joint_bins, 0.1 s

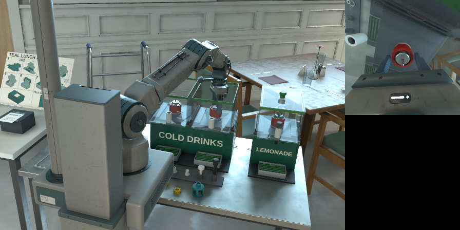R joints 23 67 22 51 -22 65 -124, 733 -166 927, 0 0 -100, 87 49 1, 66. Torso joints 598. Base. Camera -857 -427 1620, 87 26 -42, 30 -95 3

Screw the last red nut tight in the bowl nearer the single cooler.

128 128 128 128 128 128 127 61 128 128 128 128
